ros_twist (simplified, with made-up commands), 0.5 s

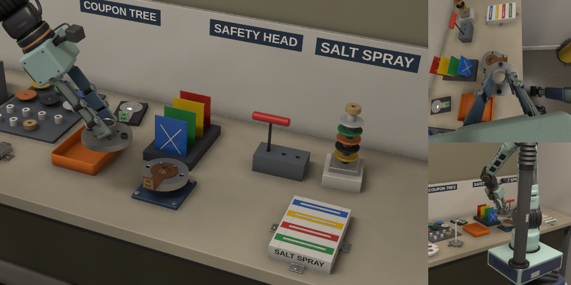R 403 -166 170, 16 -55 -82, -96 -27 -1, 35. Base. Camera -515 -740 775, 80 30 -52, 37 -93 3

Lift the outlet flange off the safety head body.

twist: {linear: {x: 0.000, y: 0.000, z: 0.000}, angular: {x: 0.00, y: 0.00, z: 0.00}}
gripper: {position: 0.000}
cmd_vel: {linear: {x: -0.012, y: 0.020}, angular: {z: 0.000}}
